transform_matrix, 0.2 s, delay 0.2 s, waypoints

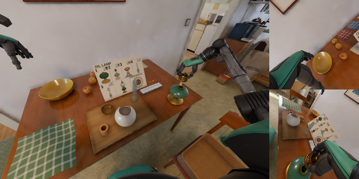R 510 -476 262, -1 1 -100, 50 86 0, 39, tips 14 19 124, 21 70 125, 4 75 125, -12 68 122, -28 70 109. L 655 381 400, 0 0 -100, -100 -9 0, 96, tips 15 12 123, 21 -106 124, 4 -106 125, -13 -107 122, -28 -104 102. Base. Head -15 41. Camera 106 -22 627, 69 -20 -70, -26 -97 1
right matrix: -0.865 0.502 -0.011 0.510 0.502 0.865 0.006 -0.476 0.012 0.000 -1.000 0.262; gripper: 0.039; thumb: 0.014 0.019 0.124; index: 0.021 0.070 0.125; middle: 0.004 0.075 0.125; ring: -0.012 0.068 0.122; little: -0.028 0.070 0.109
left matrix: 0.086 -0.996 -0.001 0.655 -0.996 -0.085 -0.003 0.381 0.003 0.002 -1.000 0.400; gripper: 0.096; thumb: 0.015 0.012 0.123; index: 0.021 -0.106 0.124; middle: 0.004 -0.106 0.125; ring: -0.013 -0.107 0.122; little: -0.028 -0.104 0.102
base: 0.000 0.000 0.000
head: -0.263 0.715

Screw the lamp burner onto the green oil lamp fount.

right matrix: -0.862 0.506 -0.008 0.519 0.507 0.862 -0.005 -0.510 0.005 -0.008 -1.000 0.239; gripper: 0.024; thumb: 0.014 0.040 0.119; index: 0.020 0.063 0.123; middle: 0.004 0.066 0.123; ring: -0.012 0.065 0.121
left matrix: 0.085 -0.996 -0.002 0.654 -0.996 -0.085 -0.003 0.380 0.003 0.002 -1.000 0.400
